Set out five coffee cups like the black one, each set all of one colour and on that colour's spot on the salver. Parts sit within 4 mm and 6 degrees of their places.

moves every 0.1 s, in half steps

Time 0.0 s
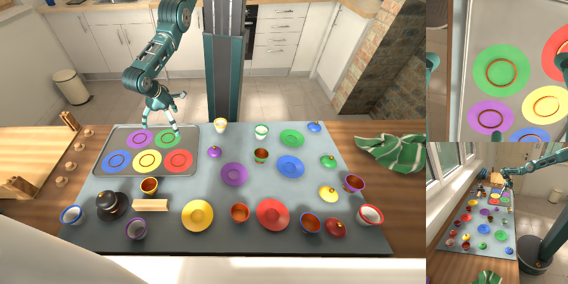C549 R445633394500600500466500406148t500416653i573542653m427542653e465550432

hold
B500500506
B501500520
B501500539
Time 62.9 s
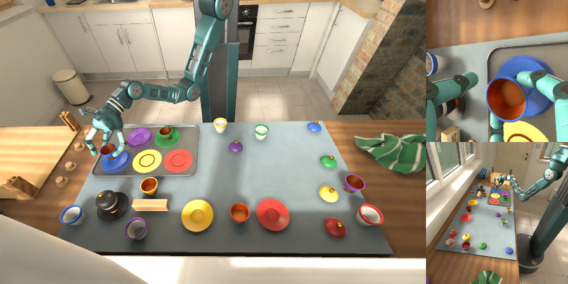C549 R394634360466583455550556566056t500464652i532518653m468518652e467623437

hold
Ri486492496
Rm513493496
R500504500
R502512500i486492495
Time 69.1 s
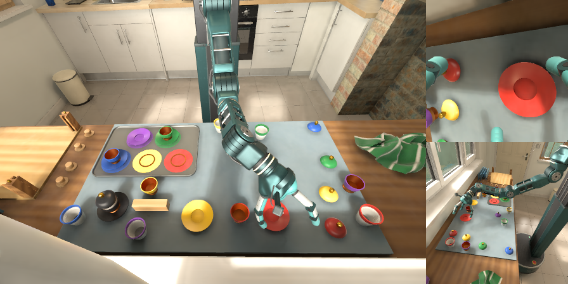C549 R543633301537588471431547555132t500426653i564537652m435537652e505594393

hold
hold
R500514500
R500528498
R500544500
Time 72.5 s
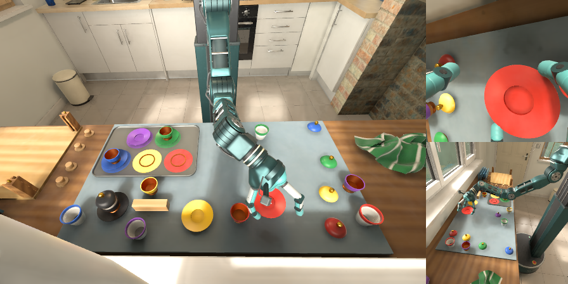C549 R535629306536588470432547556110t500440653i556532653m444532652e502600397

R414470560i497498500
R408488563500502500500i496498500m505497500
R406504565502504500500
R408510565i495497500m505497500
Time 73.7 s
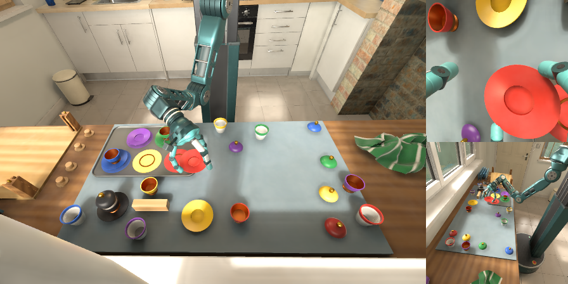C549 R478632345532588466439547564110t500439652i555532652m445532652e478621425

R414522560500512500500i491495501m508495501
R422524556500512500500m509495501
R439526542502510500500i491495501
R461528529502508502500i490494500m510494501
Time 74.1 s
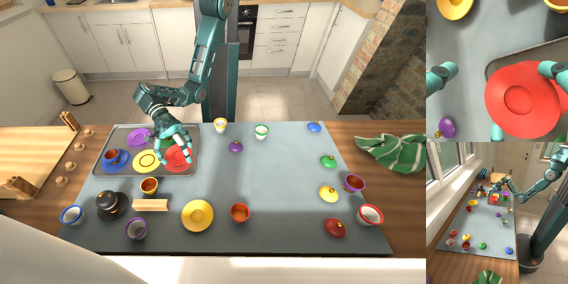C549 R463637355530588463445547568109t500439652i555532652m445532652e474624434

R480520515
R494508504500502500500
Ri490494500
Rm511493500
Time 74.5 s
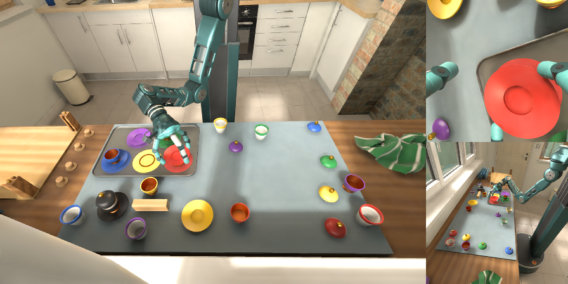C549 R462639356529588463445547569109t500439652i555532652m444532652e474625435

Ri489494500
R500500500m512493500
R502506500
R502514498i488493501m512493501
R502520498m513493501
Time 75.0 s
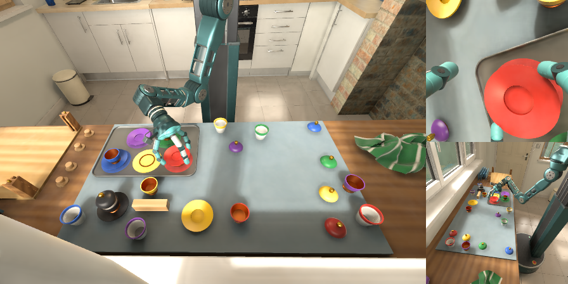C549 R462640356529588463445547569109t500439652i555532652m445532652e474625436

R500522498m513492500
R500520500
R500514500i487492500
R500508500m513492500
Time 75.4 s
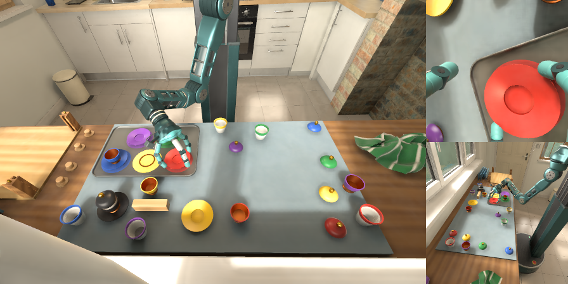C549 R462645356529588463445547569109t500439652i555532652m446531652e475626436

R500506500t500496500i490494501m510494501
Rt500490500i495497502m504498502
Ri497498502m503499502
Ri498499502m502499502
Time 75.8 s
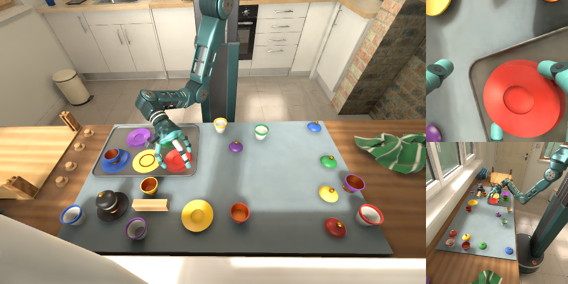C549 R462645356529588463445547569115t500431653i555532653m444532653e475626437

Ri499500501m501499501
Ri500500501m500500501
Ri502501500m499500500
Ri503502500m498501500
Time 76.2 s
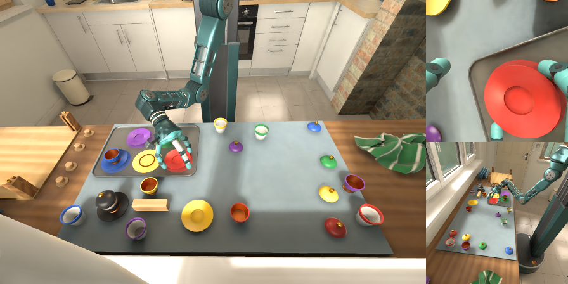C549 R462645356529588463445547569118t500429652i556533654m443533654e475626437

Ri504502499m498501499
Ri504503499m496502499
Rm496502499
Ri503501499m497502499
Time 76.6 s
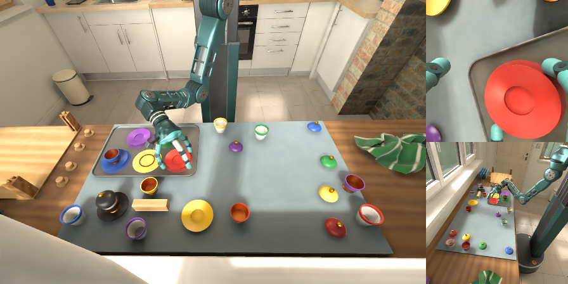C549 R462645356529588463445547569123t500429652i560535654m441534653e475626437

hold
hold
R502482498
R504462492
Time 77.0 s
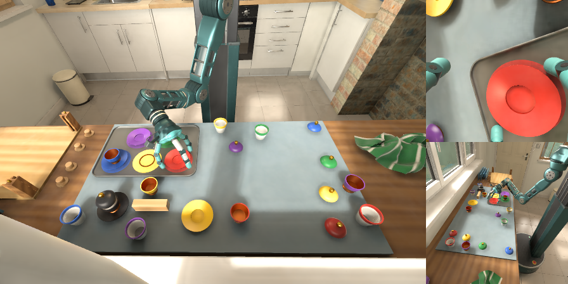C549 R462643355529588463445547569126t500429652i562536653m438536653e475626436

R511454468502500502500
R522462439t500498500i501501500m499501500
R532470413504500502500
R537478399506504504500t500498500i502501500m498501500
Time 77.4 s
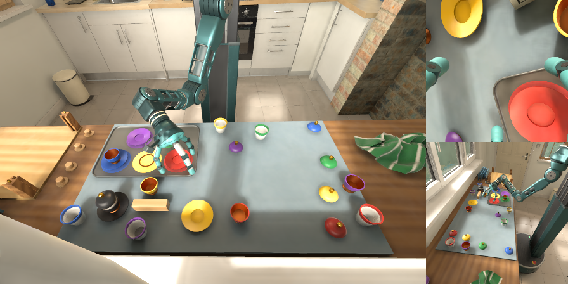C549 R467636342528589465445545571129t500427652i563536653m437536653e473621427

R539482393506508504500
R541488391506510506500t500499500
R541490391506512506500
R539492391504512506500
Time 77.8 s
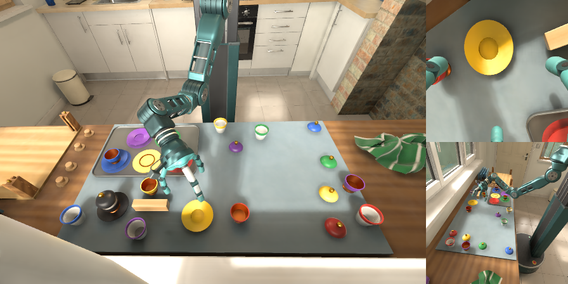C549 R475633320523592468449539577131t500426652i564537653m436537653e476611411

R537494395504512504500
R535498403502510504500
R528504423500506504500
R519508445500504502500
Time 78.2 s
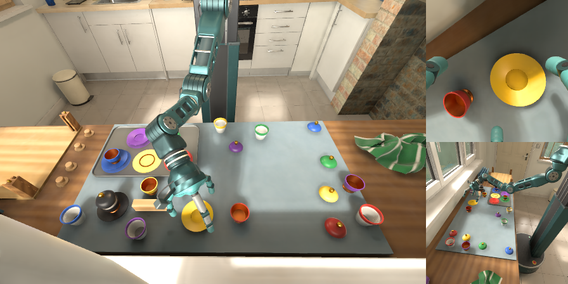C549 R482634302519593470452536580131t500426652i564537653m436537653e480597398

R507506472
R502502490
hold
hold
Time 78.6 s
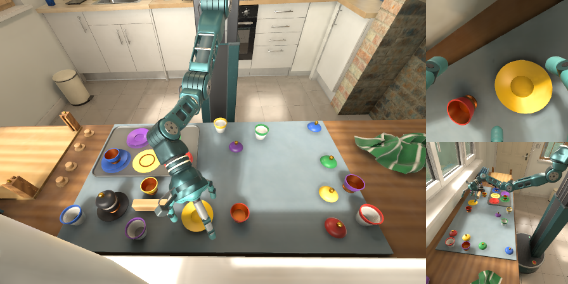C549 R483634300519593469453536580131t500426652i564537653m436537653e481593395

R500514500
R500528498
R500544500
R498548500
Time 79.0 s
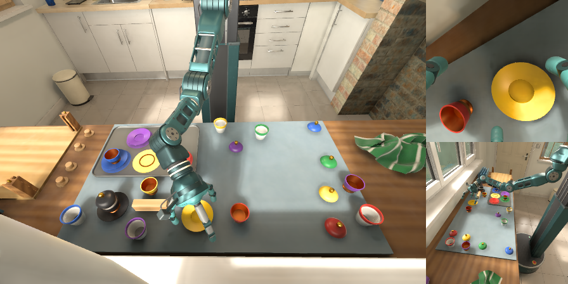C549 R483640300519593469453536580131t500426652i564537653m436537653e481593395

R498546502
R500532500t500503500i498499500m501499500
R500520500t500504501i497498501m503498501
R500510498t500508501i492495501m508495501
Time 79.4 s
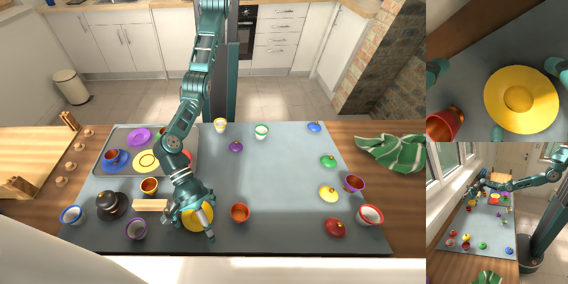C549 R483647300519593469453536580127t500429653i562536653m438536653e481593395

R500504500t500501500i499500500m501500500
R500502500t500502500i496498500m504498500
Rt500504500i494497500m506497500
Rt500508501i490494501m510494501
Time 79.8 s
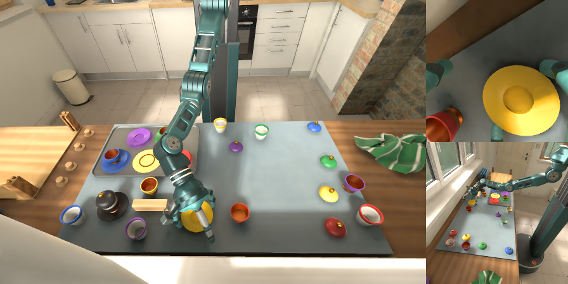C549 R483647299519593469453536580118t500432653i558533653m442533653e481592395

Rt500499499i501501499m499501499
Rt500498499i500500499m500500499
Rt500501500i495497500m505497500
Rt500507501i489494501m511494501
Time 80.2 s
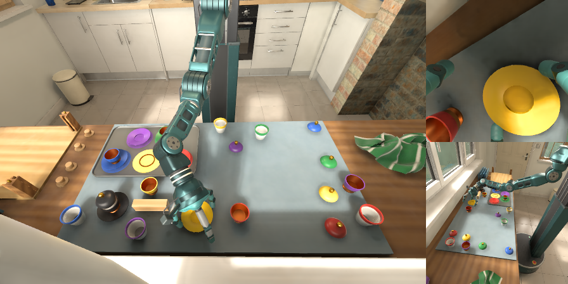C549 R483647299519593469453536580113t500435653i556532653m444532653e481592395

R500502500t500508501i489493501m511493501
hold
R500502500t500503500
hold
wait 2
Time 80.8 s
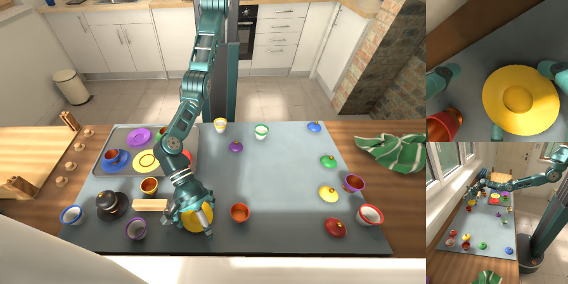C549 R483647299519593469453536580107t500442654i555532653m445532653e481592395

R500480502
R496458506
R481438521
R463434541
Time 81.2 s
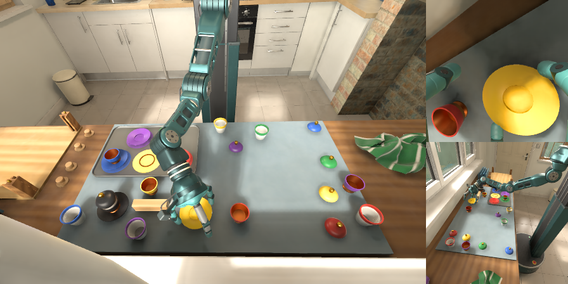C549 R482642300519593469453536580107t500442654i555532653m445532653e480595397

R446446562500496500500
R434464574500492500500
R426482582500490500500
R424492584502488500500
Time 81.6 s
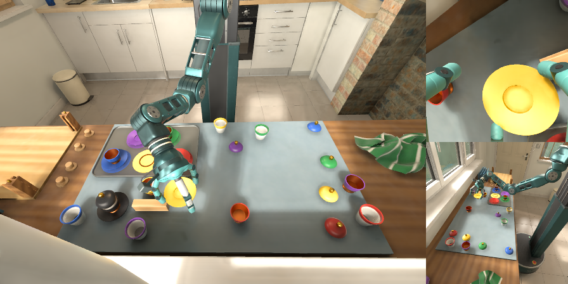C549 R471632313519593469450536579107t500442654i555532653m445532653e474603405

R426498584502486500500
R424500584502486500500
R424502584500488500500
R426504584500488500500
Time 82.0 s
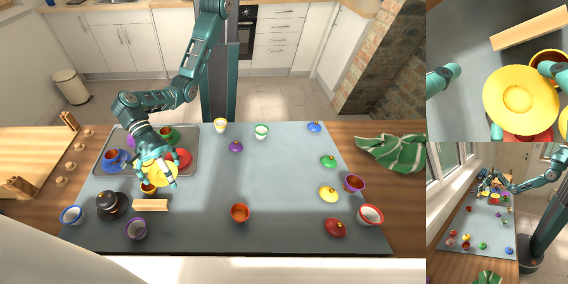C549 R455632330521593471443536574107t500442654i555532653m445532653e465607413

R426506584500490500500
R426508582502494500500
R430516578
R438524572
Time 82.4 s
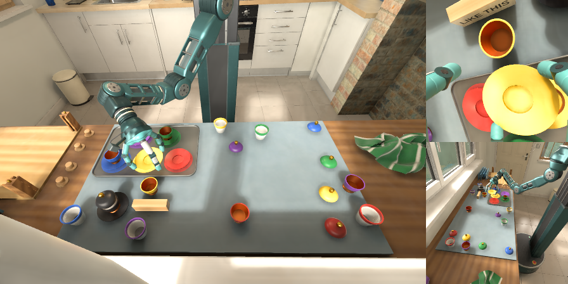C549 R438634349523593472439536571107t500442654i555532653m445532653e457609422

R455532551500502500500
R473534531
R490522514
R496508504
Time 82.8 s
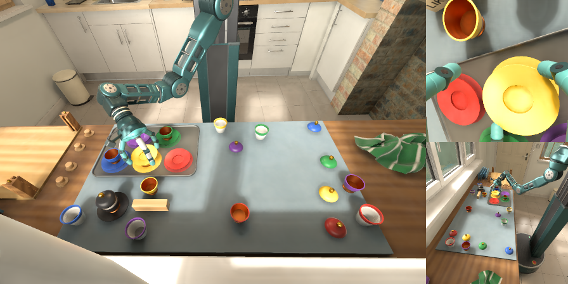C549 R431640357523593472440536571107t500442654i555532653m445532653e455611427

R500500500
hold
hold
R500506498
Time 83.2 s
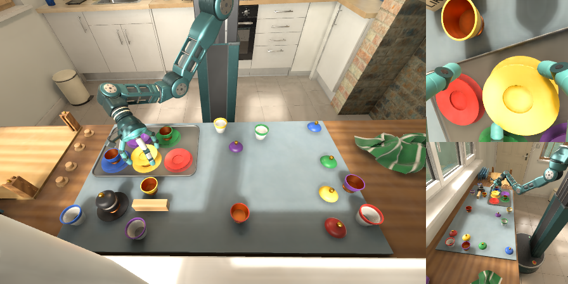C549 R431640357523593472440536571107t500442654i555532653m445532653e455611427

R500516498
R502522498
R502522500
R500518500
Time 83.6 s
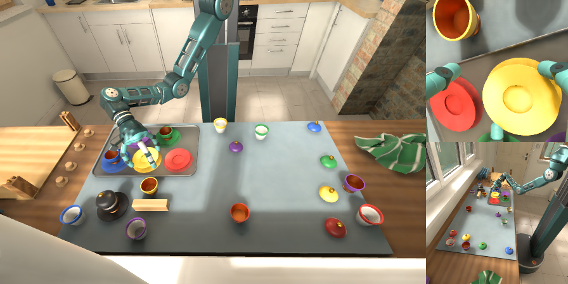C549 R431644356523593472440536571107t500442654i555532653m445532653e456611427

R500514500
R500510500
R500506500
Rt500497500i494496501m506496501
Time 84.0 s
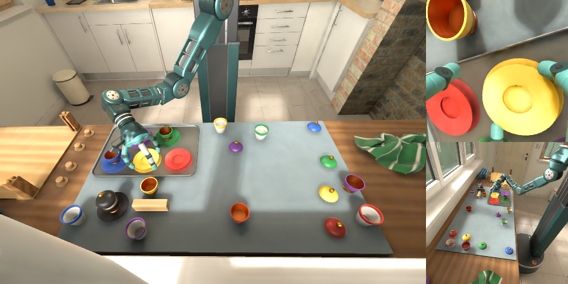C549 R431646356523593472440536571107t500442654i555532653m445532653e456612428

Rt500491499i501501500m499501500
Rt500487499i506504500m494504500
Ri507504499m493504499
Ri506504499m494504499
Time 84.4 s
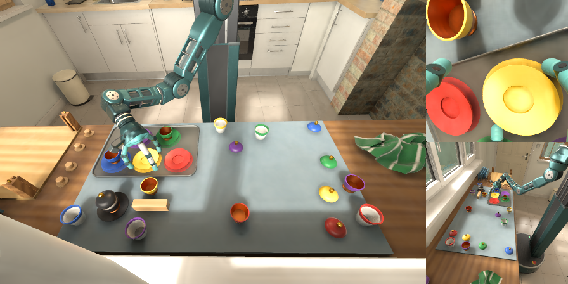C549 R431646356523593472440536571124t500429653i561535653m439535653e456612428

Ri503502499m497502499
Ri501500500m499500500
hold
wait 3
R502478498
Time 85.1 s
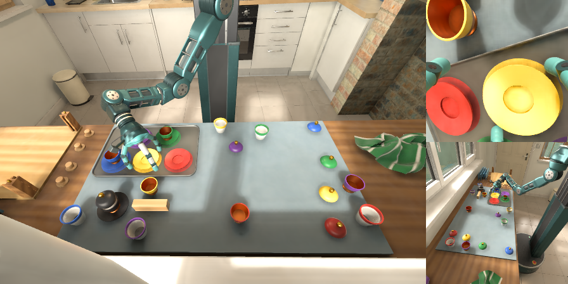C549 R431646356523593472440536571127t500429653i562536653m438536652e456612428

R508458494502500500500t500501500i498499500m502499500
R529448479t500504501i495497501m505497501
R555452464506498500500t500502500i498499500m502499500
R579462448508500502500t500504500i496498500m504498500
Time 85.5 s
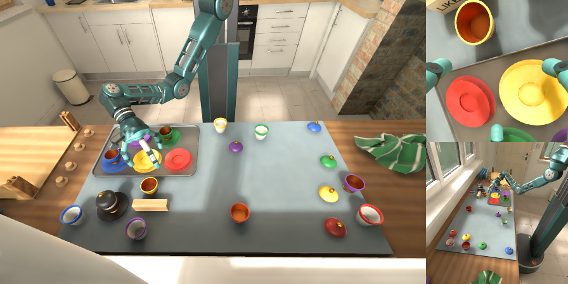C549 R437637353523594474440534572121t500431653i559534653m441534653e457611424

R592474437510504504500t500505499i495497499m505497499
R598488435512508504500t500509500i490495500m510494500
R598492435512510504500t500509500i490494500m510494500
R598494435512514506500t500508500i489494500m511494500
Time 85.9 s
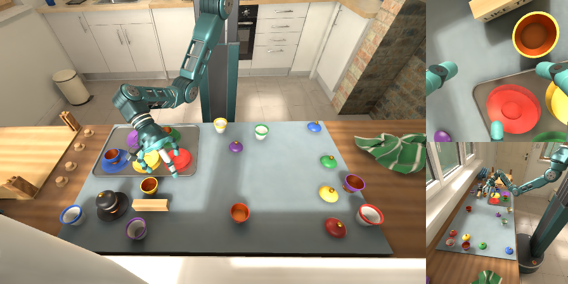C549 R456633340519596481442526577103t500439653i551530653m449530652e467610415

R598496433514518508500t500506500i490494500m510494500
R598496433514520508500t500505500i490494500m510494500
R598496433512520510500t500506500i496497500m504497500
R598496435512520510500t500507500i496497500m504498500
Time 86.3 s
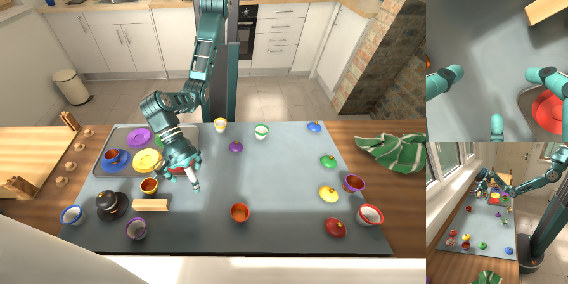C549 R474633329513599488451516585083t500446653i541524653m459524652e480606406

R598496435512518510500t500509500i497498500m503498500
R598498435510518510500t500502500i495497500m505497500
R596500435508516508500t500505499i490494498m510494498
R594502437506512508500t500503500i499500500m501500500
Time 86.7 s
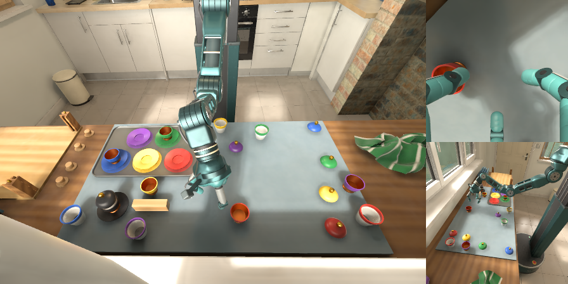C549 R496633314504600497463505593070t500453652i536521652m464521652e493596395

R586504442506510508500t500505499i497498499m503498499
R569512456t500502500i504503501m496503501
R547516469502502502500
R522512485
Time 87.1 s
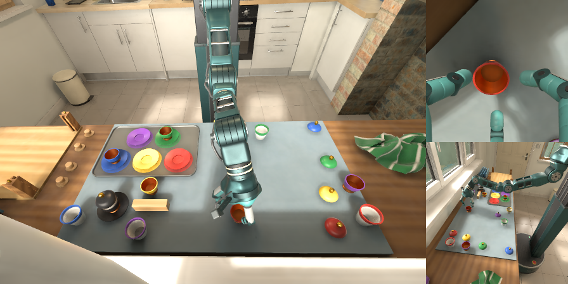C549 R510634306500600500467500594066t500457652i535520652m465520652e503582387

hold
R498502500
hold
hold
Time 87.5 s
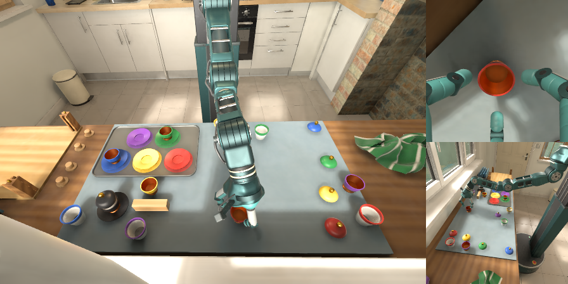C549 R512635304500600500467500594069t500457652i537521653m463521652e503581387

R500510500
R500522500
R498534500
R498538498
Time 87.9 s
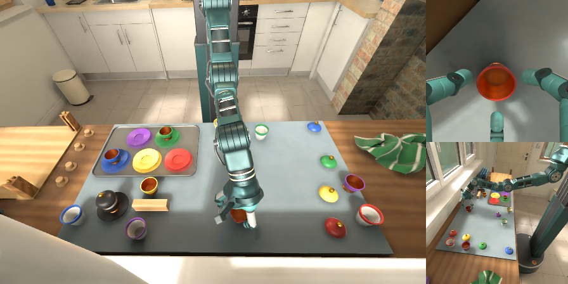C549 R512639304500600500467500594069t500457652i537521653m463521652e503581387

R500534498
R500526500t500502500i498499500m502499500
R500518500i496498499m504498499
R500510500t500506499i492495498m508495498
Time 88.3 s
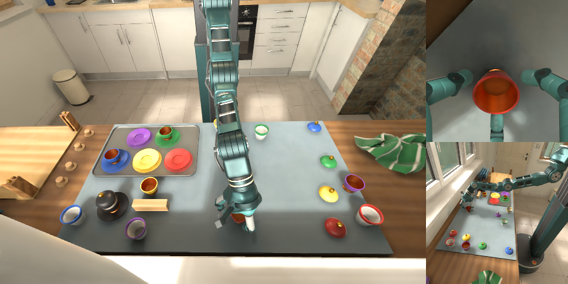C549 R512645304500600500467500594067t500458652i536521652m464521652e503580386

Rt500501500i499499500m501499500
R500500500i502501501m498501501
Rt500501501i500500501m500500501
Rt500501500i498499500m502499500
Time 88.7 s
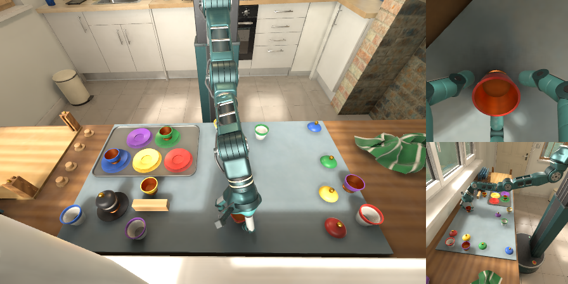C549 R512645304500600500467500594063t500460652i534520652m466520652e503580386

Rt500505499i492495498m508496498
Rt500500501i499500500m501500500
Rt500504499i496498499m504498499
Rt500507499i493496498m507496498
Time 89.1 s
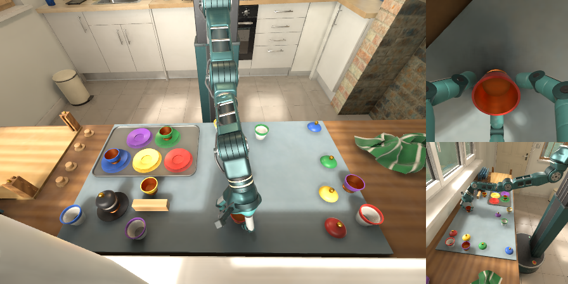C549 R512645304500600500467500594055t500462652i530517652m470517652e503580386

Rt500511497i488493496m512493496
Rm511494497
Rt500509498i490494497m511494497
hold
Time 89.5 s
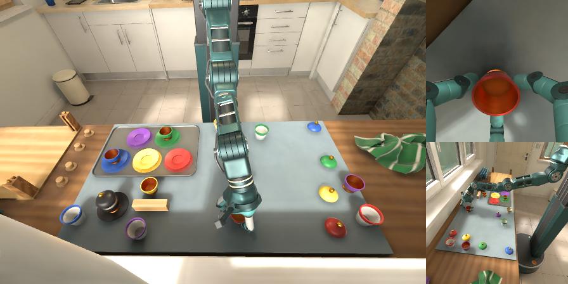C549 R512646304500600500467500594048t500466651i527516651m472516651e503580386

hold
R498482502
R492468508500502500500
R475462525500504500500
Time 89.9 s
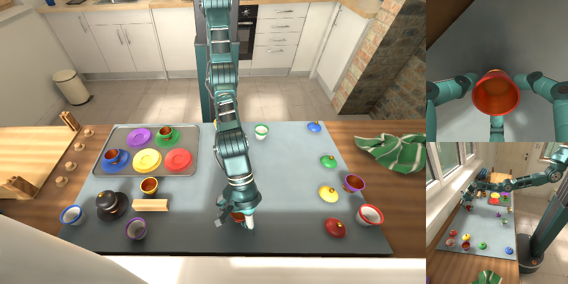C549 R512643304500600500467500594048t500466652i527516651m472516651e503583388

R457468545500508500500
R442476564500510500500
R434482574500512500500
R426488580502514500500
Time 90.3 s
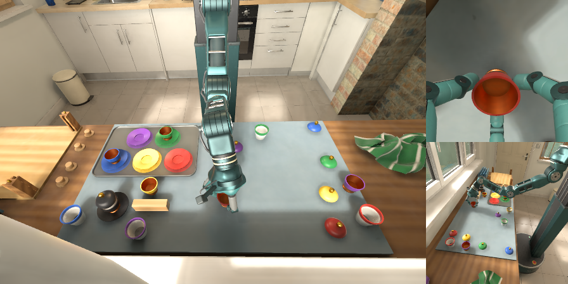C549 R501637316500600499474501596048t500466652i527516651m472516651e498599397

R426494580502516500500
R426496580502518500500
R426496580502518500500
R426496578502518502500
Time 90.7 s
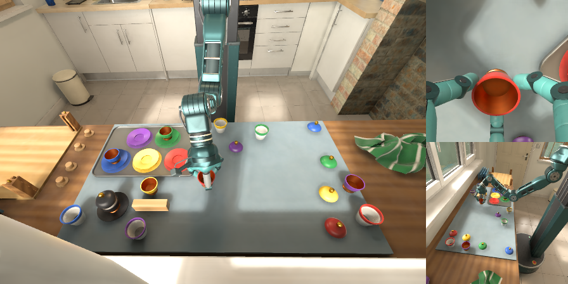C549 R485636332500600499485501599048t500466652i527516651m472516651e491611407

R426498578502518500500
R426498578502520500500
R426498578502520500500
R430500576502520502500
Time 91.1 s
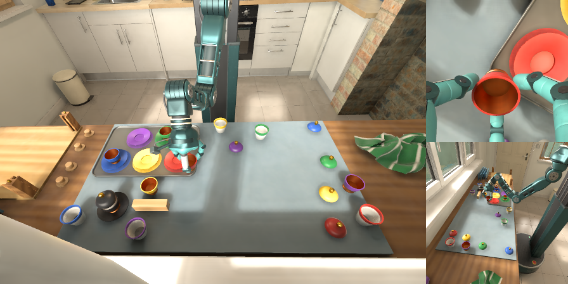C549 R472635346500600500497500600048t500466652i527516651m472516651e485618417

R436504570502520500500
R449508555500516500500
R463510539500512500500
R481506521
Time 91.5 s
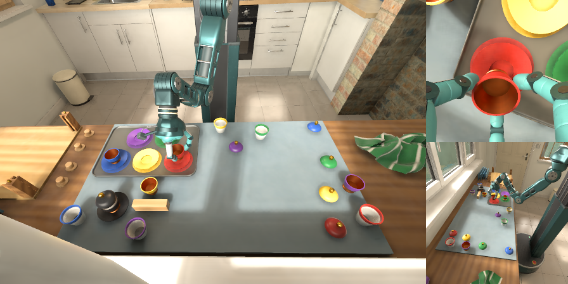C549 R459637360500600499511501599048t500466652i527516651m472516651e481622424

R492502508
R500500500502500502500
hold
hold
